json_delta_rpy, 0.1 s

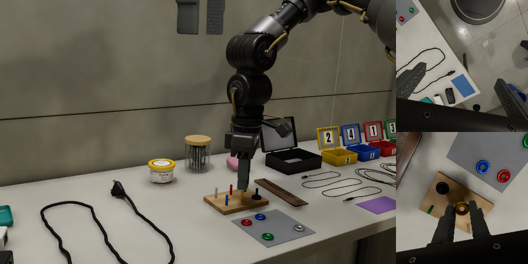R 373 -459 60, 0 0 -100, 0 100 0, 23. L 380 -75 394, 0 0 -100, 0 100 0, 110. Camera 266 371 385, 24 -94 -25, -97 -26 3

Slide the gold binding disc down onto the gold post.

{"right": {"position": {"x": -0.4, "y": 0.7, "z": -2.9}, "grip": 0.15}}
